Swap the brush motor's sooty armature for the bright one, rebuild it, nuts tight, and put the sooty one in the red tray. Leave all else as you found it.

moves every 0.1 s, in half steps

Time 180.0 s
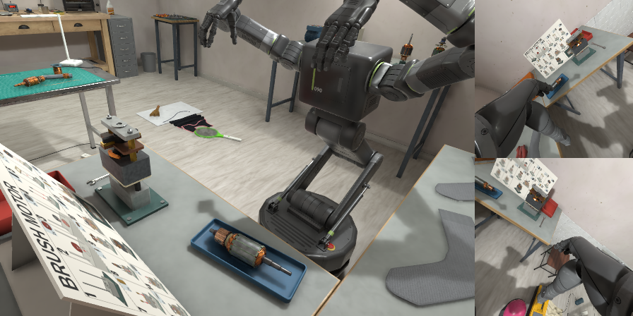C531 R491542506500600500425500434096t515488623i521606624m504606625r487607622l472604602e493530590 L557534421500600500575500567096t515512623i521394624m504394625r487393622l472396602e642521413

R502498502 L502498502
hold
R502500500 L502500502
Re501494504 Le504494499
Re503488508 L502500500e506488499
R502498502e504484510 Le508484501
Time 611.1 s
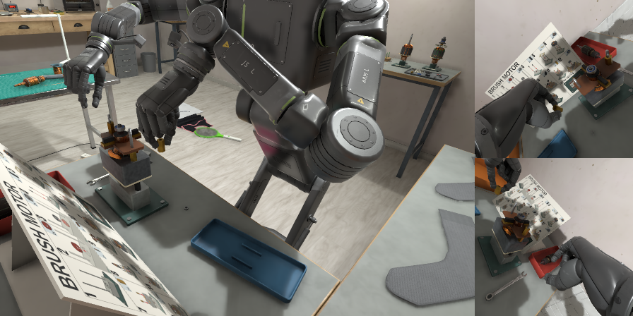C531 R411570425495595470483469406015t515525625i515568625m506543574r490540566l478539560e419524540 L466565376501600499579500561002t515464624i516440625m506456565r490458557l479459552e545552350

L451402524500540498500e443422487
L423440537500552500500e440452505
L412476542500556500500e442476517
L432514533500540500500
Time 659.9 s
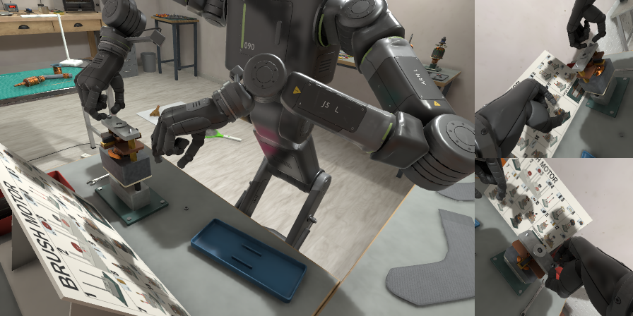C531 R432569401499600501466501406007t518531606i518563608m506543574r490541565l478540558e412486489 L473571363470595494594531517015t515474624i515432625m507456574r490460566l479461560e583551347

R500496498498430498500
R500496498498440500500l500499501e500500510
R500498498498444500500e484536517
R502498498500440500500e473574521
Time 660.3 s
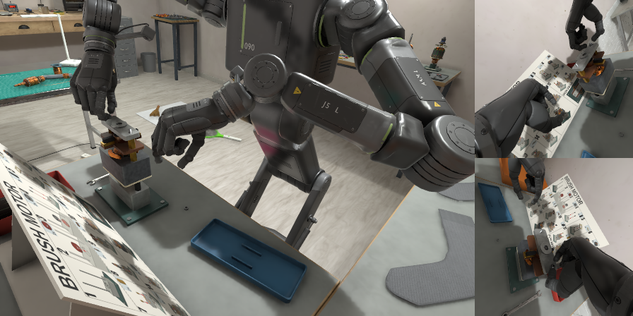C531 R432568400500600500509500400007t518531606i518563608m506543574r490540566l478539559e412486492 L473570363470595494594531517015t515474624i515432625m507456574r490460566l479461560e583551347

R502498500500434500500e471598519
R502498502500430500500e477604506
R502498502500422500500e482608491
R504498501500408500500
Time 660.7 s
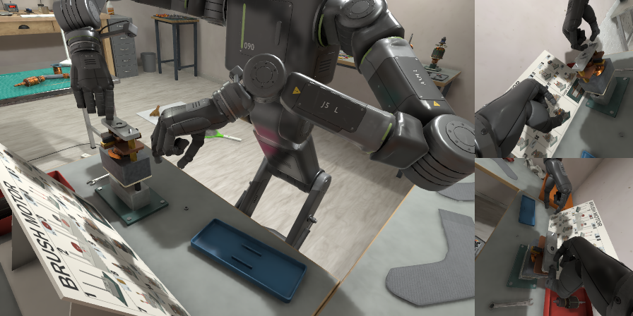C531 R432568400500600501552501415007t518531606i518563608m506543574r490540566l478539560e407505494 L473571363470595494594531517015t515474624i515432625m507456574r490460566l479461560e583551347

R504500501500394500500
R506498499498386500500
R506498501498386500500
R507498503500386500500e523514401
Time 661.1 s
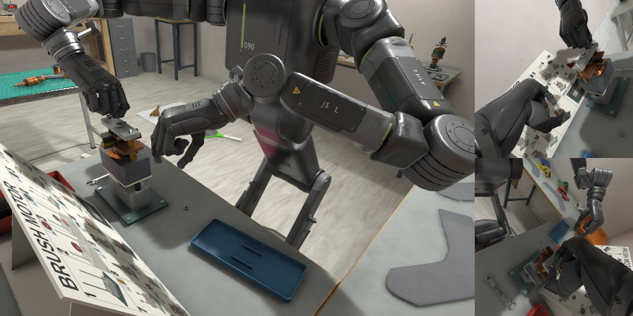C531 R432568400500600500596500471007t518531606i518563608m506543574r490540566l478539560e409515480 L473571363470595494594531517015t515474624i515432625m507456574r490460566l479461560e583551347

R505498503500402500500
R503502504500442502500
R503504504500478502500
R501504504
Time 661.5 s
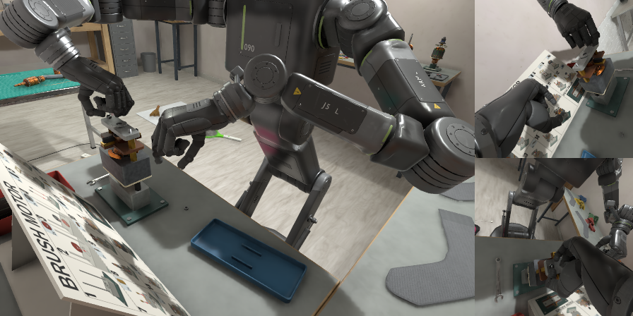C531 R433569400500600500599500516007t518531606i518563608m506543574r490540566l478539560e412516468 L473571363470595494594531517015t515474624i515432625m507456574r490460566l479461560e583552347

hold
hold
hold
Rt500501501i500498500
Rt500505500i501495500
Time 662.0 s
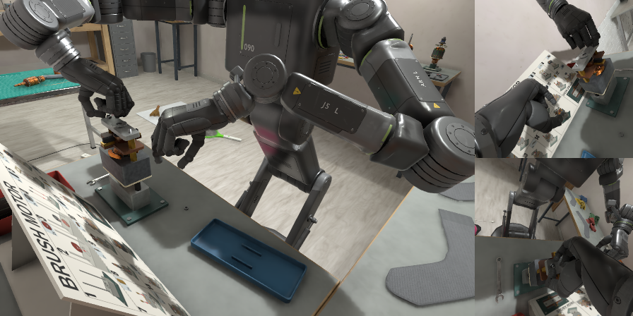C531 R433569400500600500599500516006t518532606i518562608m506543574r490540566l478539560e412516468 L473571363470595494594531517015t515474624i515432625m507456574r490460566l479461560e583552347

hold
Ri501495500
Rt500498500i500495500
Ri500495500
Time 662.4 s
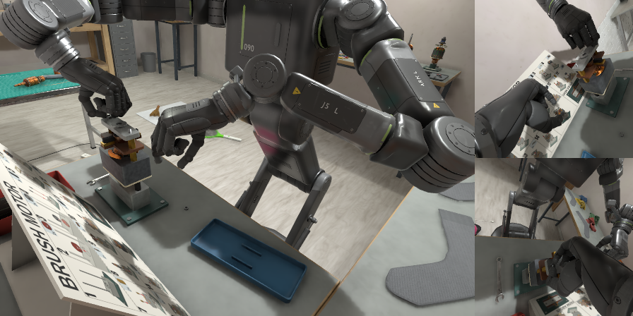C531 R433569400500600500599500516001t518533607i519556608m506543574r490540566l478539560e412516468 L473571363470595494594531517015t515474624i515432625m507456574r490460566l479461560e583552347

Ri500495500
Rt500502499i500498498
Rt500505498i500497497m500500498r500501498l501501498
Ri501497497m500500497r500500497
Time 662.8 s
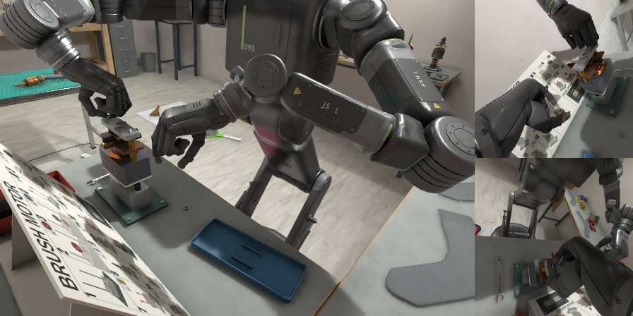C531 R433569400500600500599500516000t518534606i519555608m506543573r490540565l479539559e412516468 L473571363470595494594531517015t515474624i515432625m507456574r490460566l479461560e583552347

Rt500505498i501495497m500500497l501500497
Ri501494497m500500497r500500497l500500498
Rt500505498i501493497m500500497r500500497l500500498
Rt500506497i501493496m500500497l500500498
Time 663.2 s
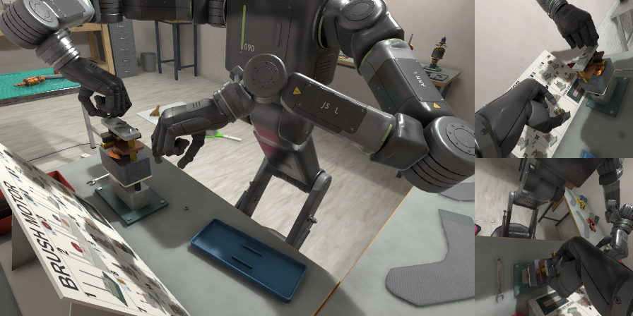C531 R433569400500600500599500516000t518534606i519555608m506544569r490540561l479540556e412516468 L473571363470595494594531517015t515474624i515432625m507456574r490460566l479461560e583552347

R500500502500502500500i502492496m500500497r500500497l501501498
R500500502500534500500t501507496i502492495m500500497l501501498e491494530
R498500502500574500500
R496500503500604500500m500500497r500501498l500500498
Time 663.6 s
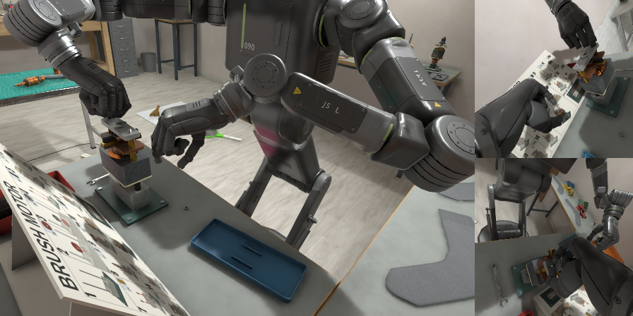C531 R433569399499600500599501485000t518534606i520555608m506544566r490540559l479541553e410515473 L473570363470595494594531517015t515474624i515432625m507456574r490460566l479461560e583551347

R497500505500614500500e479486598
R497500505498614500500
R497500505498610498500m500501499r500501498l500501499
R499500504498600498500e498454563 Le500502500
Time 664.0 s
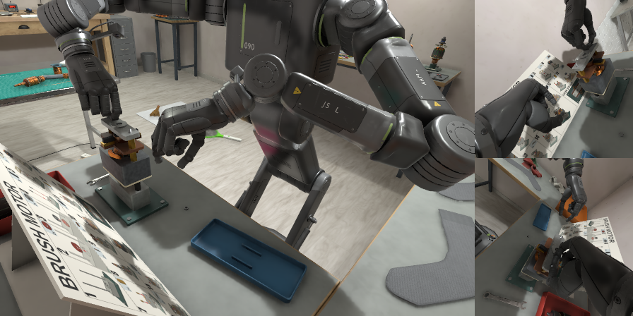C531 R432569399499600500563501422000t518535606i520555608m506544564r490541557l478541552e407512491 L473571363470595494594531517015t515474624i515432625m507456574r490460566l479461560e584551347

R499500506500588498500
R501500506500578498500m500501499r500502499l500501499
R501500506500576500500
R503500506500574500500e501488508
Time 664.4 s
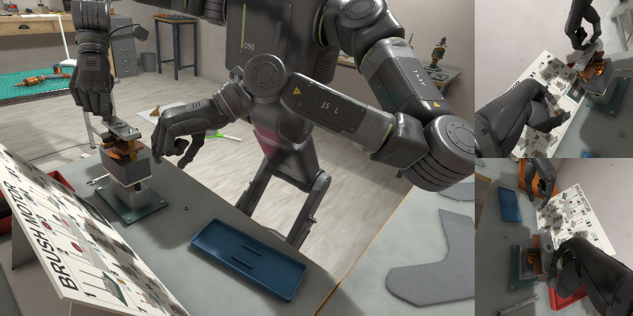C531 R431569400500600501515501401000t518535606i520555608m506545563r490543556l478542551e408503497 L473571363470595494594531517015t515474624i515432625m507456574r490460566l479461560e583551347

R503500506500574500500
R503500506500580500500
R503500506500590500500
R503500506498600500500
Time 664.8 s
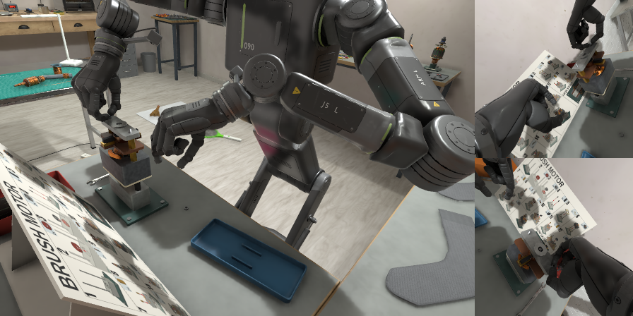C531 R431569400500600501461501408000t518535606i520555608m506545563r490543556l478542551e408503494 L473571363470595494594531517015t515474624i515432625m507456574r490460566l479461560e583551347

R505500505498608500500e506496424
R505500505500612500500
R505500505500612502500
R505498505502614502500e527500392
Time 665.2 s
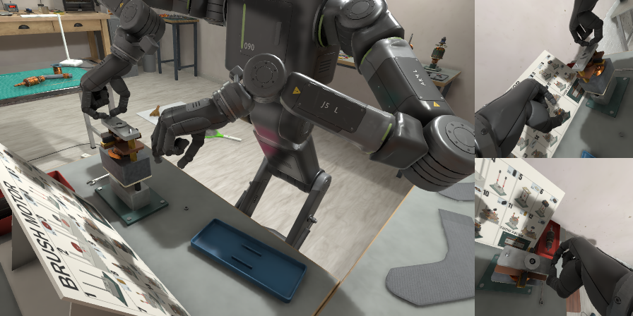C531 R431569401500600500409500459000t518535606i520555608m506545563r490543556l478542551e410503478 L473571363470595494594531517015t515474624i515432625m507456574r490460566l479461560e583552347

R507500503502614500500e534498395
R507500503502614500500e543472402
R507500503500614500500e554448406
R507500503500616502500e561438413
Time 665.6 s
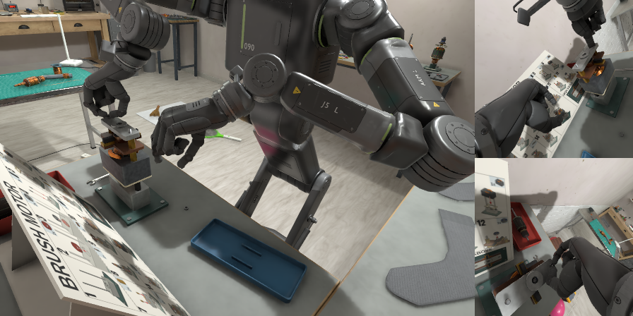C531 R432569402501600500405501533000t518535606i520555608m506545563r490543556l478542551e417498460 L473570363470595494594531517015t515474624i515432625m507456574r490460566l479461560e583552347

R506500501500614502500e559450426
R506498501500598500500e546470446
R504498499500560500500
hold
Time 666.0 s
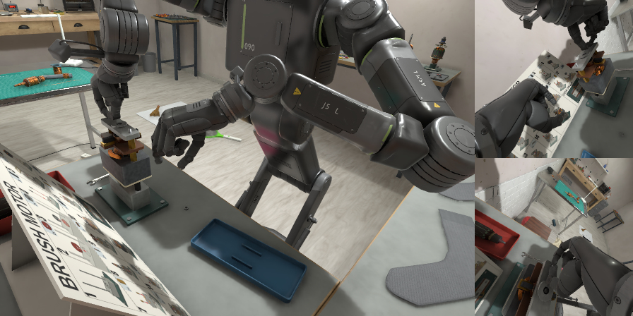C531 R432569402500600500436500577000t518535606i520555608m506545562r490543556l478542551e426491450 L473571363470595494594531517015t515474624i515432625m507456574r490460566l479461560e583552347

hold
hold
R502496500t501506498i500492496
R502494500t500502499i500497498
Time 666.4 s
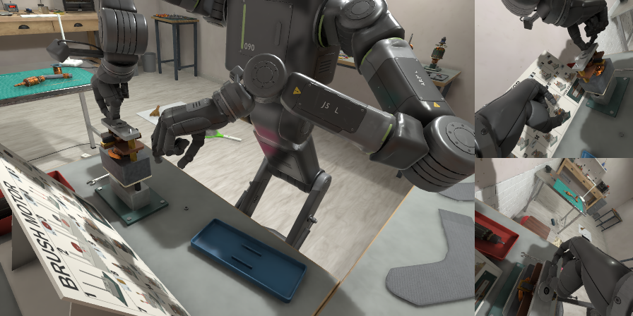C531 R432569401500600500437500577000t518535606i519555609m506545563r490543556l478542551e426491449 L473571363470595494594531517015t515474624i515432625m507456574r490460566l479461560e583552347

R502492502t500499500i501500500
R502494502500492500500i501501500
R500496502500458500500t500497500i500502500
R496498503500418500500t500497500i500503499
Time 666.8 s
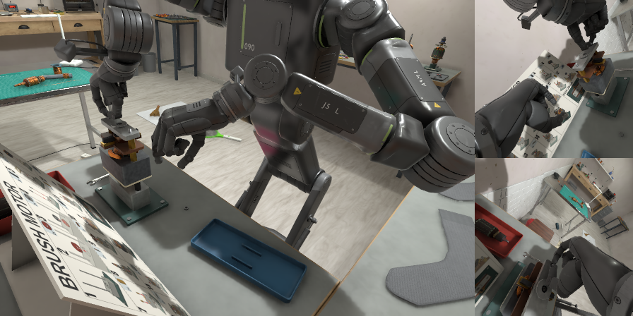C531 R432569401500600500424500565003t518533606i520557609m506545562r490543556l478542551e426490450 L473571363470595494594531517015t515474624i515432625m507456574r490460566l479461560e583552347

R496496503500394500500t500495500i500505499m500500501e481470546
R496496503500390500500t500497500i499506499m500499505r500499502l500499501
R496498503500388500500t499500501m500499506r500498506l500498503e472474567
R496500501500386500500i498502500m500500506r500498504l500498505
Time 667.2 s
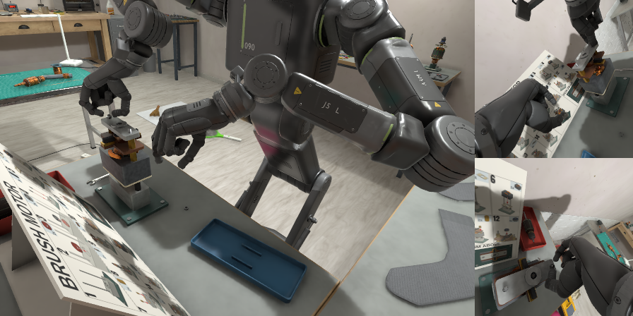C531 R432569401500600501400500496008t518531606i519563607m506544568r490542559l478541553e421485460 L473571363470595494594531517015t515474624i515432625m507456574r490460566l479461560e583551347

R498498500500388500500m500500506r500498507e465490589
R498496500498388500500m500499505l501499505
R500498500498388500500m500500502r500499505l501499504
R500498500498390500500m500500502e466534603
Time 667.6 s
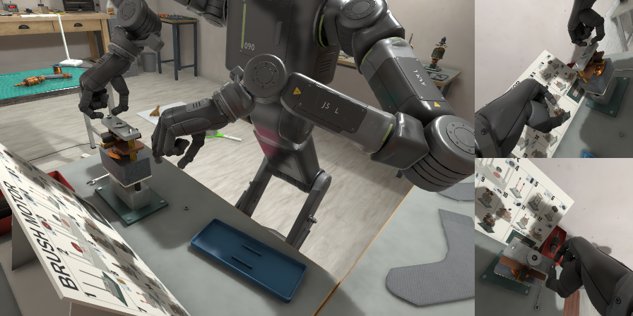C531 R432569401500600501430500428007t517531607i518563608m506544572r490540565l479539558e414485478 L473571363470595494594531517015t515474624i515432625m507456574r490460566l479461560e583551347

R500498500500396500500
R498498500500404498500l500500501
R498498500500416498500
R500498498498426498500e501490522
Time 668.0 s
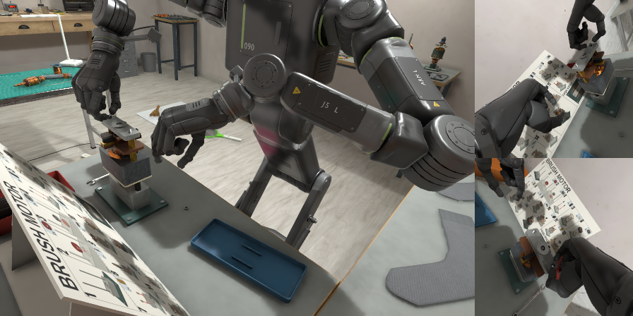C531 R432569401500600501485501401007t517531607i518563608m506544574r490540566l478539560e411489492 L473570363470595494594531517015t515474624i515432625m507456574r490460566l479461560e583552347

R502498498498434500500
R501496496498438500500e490530512
R502498498500436500500e478574518
R502498500500430500500e476600514
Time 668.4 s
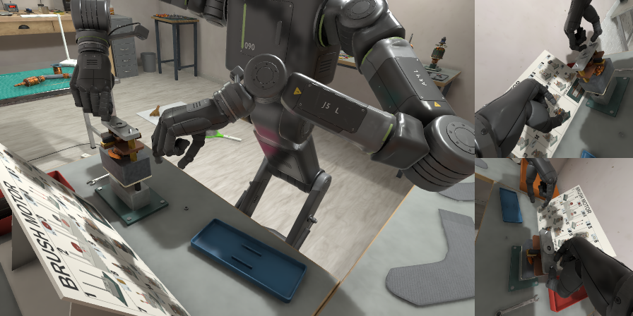C531 R432569400500600501528501404007t517531607i518563608m506544574r490540566l478539560e409494494 L473571363470595494594531517015t515474624i515432625m507456574r490460566l479461560e583551347

R502498502500426500500e482598501
R502498502500416500500e489598480 Le502500500
R502498502500402500500
R504500501498390500500
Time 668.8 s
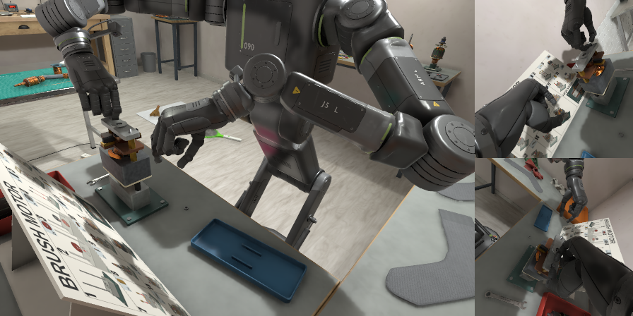C531 R432569400500600501571501429007t517531607i518563608m506544574r490540566l478539560e407512491 L473570363470595494594531517015t515474624i515432625m507456574r490460566l479461560e583552347

R506498501498386500500
R508498501500386500500e520514398
R507496503500386500500e526502397
R505498503500416502500
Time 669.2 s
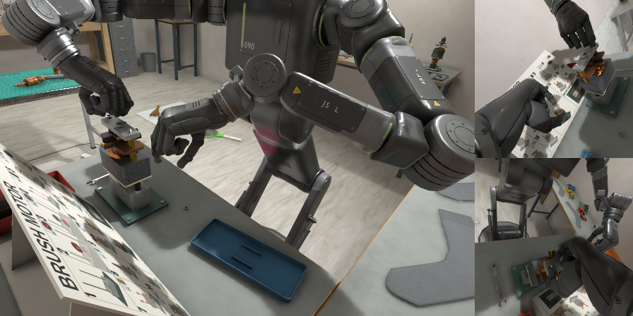C531 R433569400501600500600499506007t517531607i518563608m506544574r490540566l478539560e410516473 L473571363470595494594531517015t515474624i515432625m507456574r490460566l479461560e583551347

R503504504500458502500
R498504502
hold
hold
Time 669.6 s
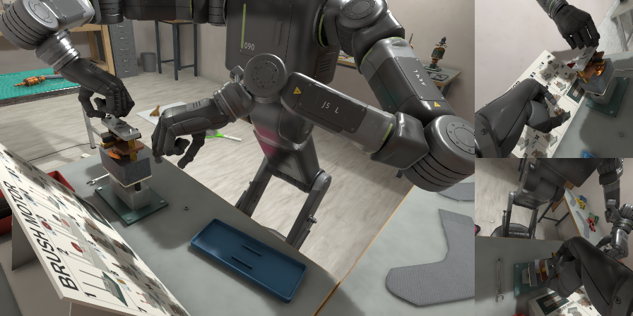C531 R433569400500600500599500515007t517531607i518563608m506544574r490540566l478539560e412517468 L473570363470595494594531517015t515474624i515432625m507456574r490460566l479461560e583551347

hold
R502498502
Rt500504500i500496500
Rt500505500i500495500
Ri501495500
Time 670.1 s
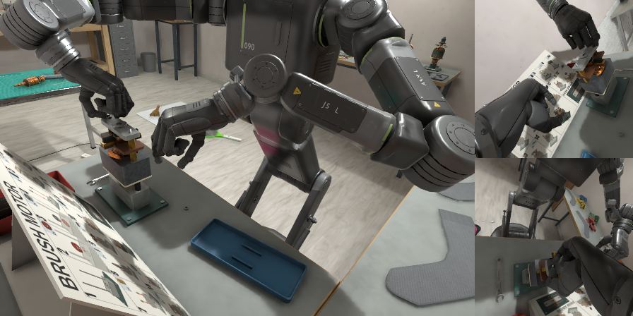C531 R433569400500600500599500515004t517534607i518560608m506544574r490540566l478539560e412516468 L473571363470595494594531517015t515474624i515432625m507456574r490460566l479461560e583551347

Rt501498499i501495500
R502498502500498500500i501495500
Ri500495500
Rt500499500i500495500
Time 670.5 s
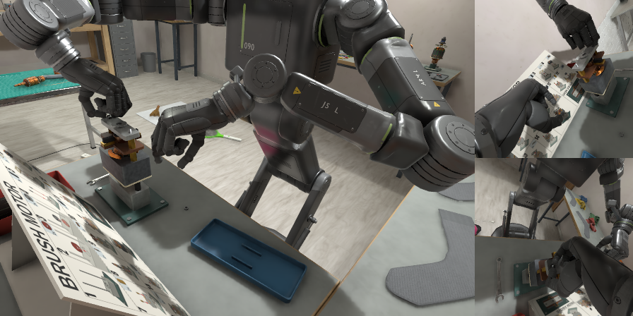C531 R433569400500600500599500516002t518532606i519555608m506544574r490540566l478539560e412516468 L473571363470595494594531517015t515474624i515432625m507456574r490460566l479461560e583551347

Rt500502500i500499499
Rt500504499i501497498m500500498r500501498l500500498
Rt500504498i501497497m500500497r500500497l501500497
Rt500504499i501496498m500500497
Rt500504498i501495497m500500497r500500497l501500497
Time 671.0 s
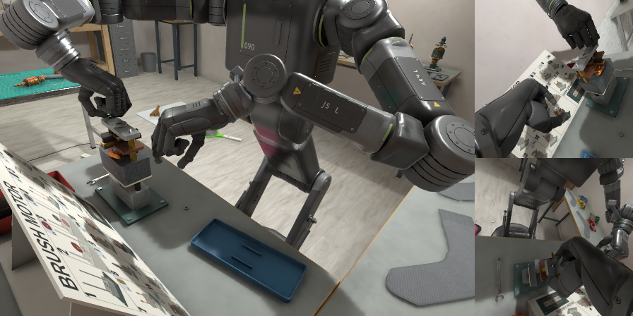C531 R433569400500600500599500516000t518534606i519555608m506544571r491540564l479539557e412516468 L473571363470595494594531517015t515474624i515432625m507456574r490460566l479461560e583551347

Rt500504498i501494497m500500497r500500497
Rt500506497i501493496m500500497l500501498
Ri501492496m500500497r499501497l500501498
hold
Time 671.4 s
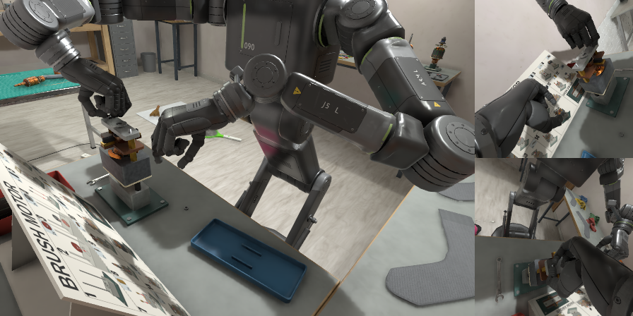C531 R433569400500600500599500516000t518534606i519555608m506544568r491540561l479540555e412516468 L473571363470595494594531517015t515474624i515432625m507456574r490460566l479461560e583551347

R500500502500514500500t500507496i501491495m500500497r500501498l500501498
R498500502500552500500t500508496m500500497r500501498l500501498
R498500502500588500500e476496581
R496500503498608500500
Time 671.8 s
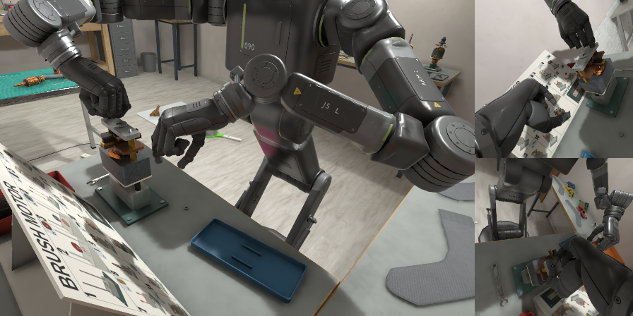C531 R433569400499600500599501486000t518534606i519555608m507544564r490541558l478541552e410516475 L473571363470595494594531517015t515474624i515432625m507456574r490460566l479461560e583552347

R496500503498612500500m500501499r500501498l500501499
R496500503498612500500e488476593
R496500503500606498500
R497500505498596498500e501452555
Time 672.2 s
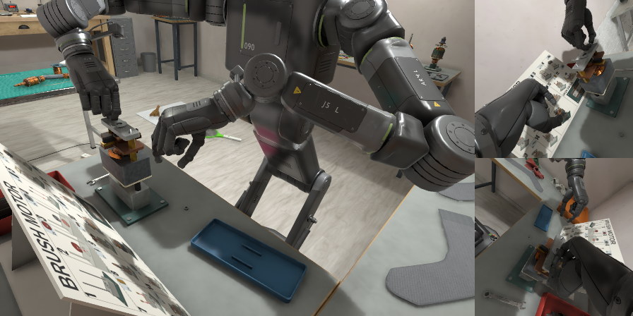C531 R432569399499600500571501430000t517534606i519555609m507545563r490542556l478542551e407512492 L473570363470595494594531517015t515474624i515432625m507456574r490460566l479461560e583551347

R499500504498586498500
R499500504498578500500
R501500506500576500500e502476514
R501500506500576500500e501494504
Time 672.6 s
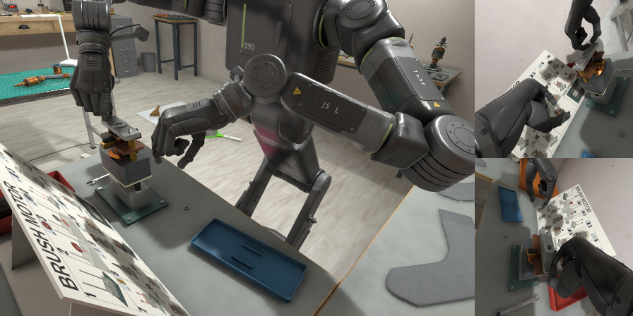C531 R431569400499600500516501401000t517534606i519555609m507545563r490542556l478542551e407504497 L473571363470595494594531517015t515474624i515432625m507456574r490460566l479461560e583551347

R501500506500578500500
R501500506500586500500
R501500506500594500500
R501500508498602500500
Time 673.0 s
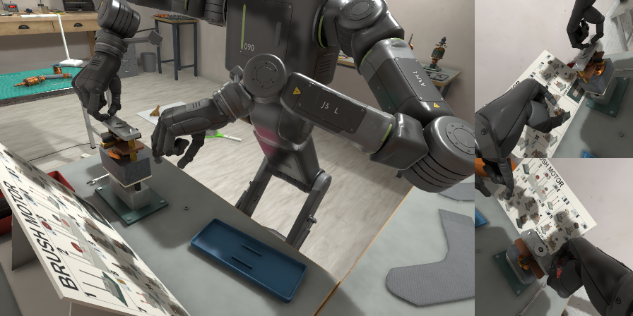C531 R431569400500600501460501408000t517535606i519555609m507545563r490542556l478542551e407505493 L473571363470595494594531517015t515474624i515432625m507456574r490460566l479461560e583552347

R503500508498608500500e509500416
R503500508500614500500e516498398
R505500505500614500500e525500389
R505500505500614500500
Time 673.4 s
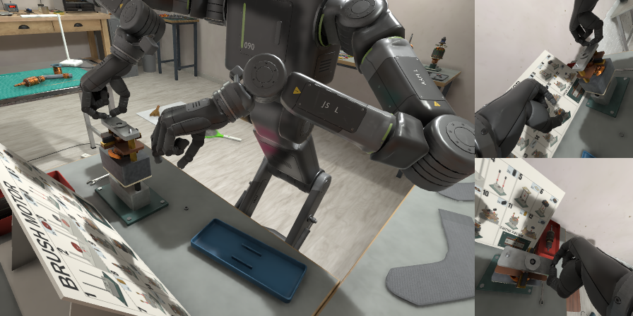C531 R431569401501600500409501459000t517535606i519555609m507545563r490542556l478542551e410505476 L473571363470595494594531517015t515474624i515432625m507456574r490460566l479461560e583551347

R507500505500614500500e539482399
R507500505502614500500e551444403
R507500505502614502500e562422407
R507500503502614502500e564432419
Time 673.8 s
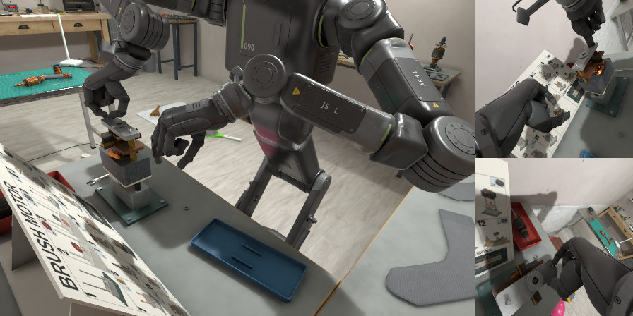C531 R432569401501600500406501533000t517535606i519555609m507545563r490542556l478542551e419497458 L473571363470595494594531517015t515474624i515432625m507456574r490460566l479461560e583552347

R507500503500612500500e547472438
R506500501500582500500
R504500501500540500500
hold
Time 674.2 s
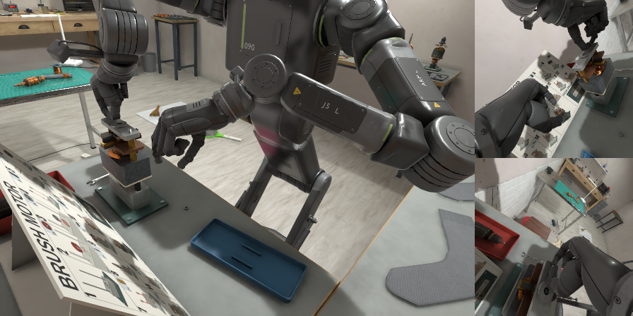C531 R432569401500600500435500576000t517535606i519555609m507545563r490542556l478542551e425494450 L473571363470595494594531517015t515474624i515432625m507456574r490460566l479461560e583552347

hold
R502496502t501506497i501492495r500501500
R502494502t501502499i501497498
Rt500499500i500501500r500499500
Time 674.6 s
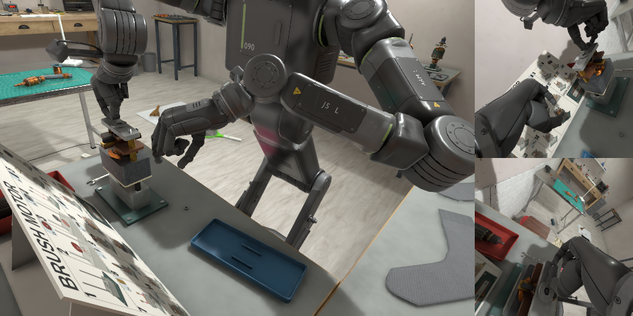C531 R432569402500600500437500578000t518535606i519555609m507545563r490543556l478542551e425494450 L473571363470595494594531517015t515474624i515432625m507456574r490460566l479461560e583552347

R502494502500492500500r500499500
R500496502500458500500t500497500i500502500
R498498502500418500500t500497500i500503500e489474530
R496498503500394500500t499495500i499505499m500500501
